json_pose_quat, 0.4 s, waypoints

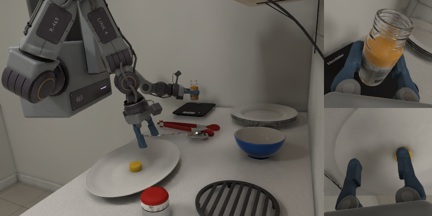R 277 -73 101, 23 12 -97, -28 -94 -18, 54. L 353 531 106, 93 31 -17, 31 -95 0, 39. Base. Camera 499 -744 382, -24 93 -26, 97 23 -8
{"right": {"position": [0.277, -0.073, 0.101], "rotation": [0.075, -0.981, 0.149, -0.103], "gripper": 0.054}, "left": {"position": [0.353, 0.531, 0.106], "rotation": [0.102, -0.756, -0.123, -0.635], "gripper": 0.039}, "base": [0.000, 0.000, 0.000]}

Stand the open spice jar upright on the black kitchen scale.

{"right": {"position": [0.278, -0.073, 0.101], "rotation": [0.074, -0.981, 0.149, -0.103]}, "left": {"position": [0.353, 0.548, 0.072], "rotation": [0.110, -0.755, -0.131, -0.633], "gripper": 0.001}}
